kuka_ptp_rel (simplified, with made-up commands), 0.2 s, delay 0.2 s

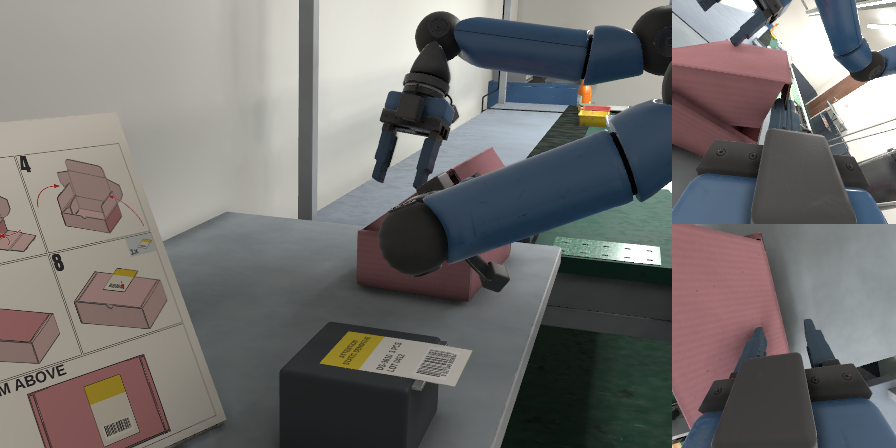R joints -11 22 74 23 -86 -78, 583 -29 124, 10 42 -90, 100 -4 9, 55. L joints 16 9 58 83 -104 -78, 434 95 133, 1 -100 0, -80 -1 60, 2. Torso joints 806. Base. Camera 157 1086 358, 41 -87 -25, -90 -43 2

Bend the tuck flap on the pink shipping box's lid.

R: PTP_REL {A1 0.00, A2 0.02, A3 -0.05, A4 0.00, A5 0.01, A6 -0.01}
R: GRIP(55.4)
L: PTP_REL {A1 0.12, A2 -0.79, A3 1.93, A4 0.01, A5 -0.60, A6 8.93}
L: GRIP(2.9)
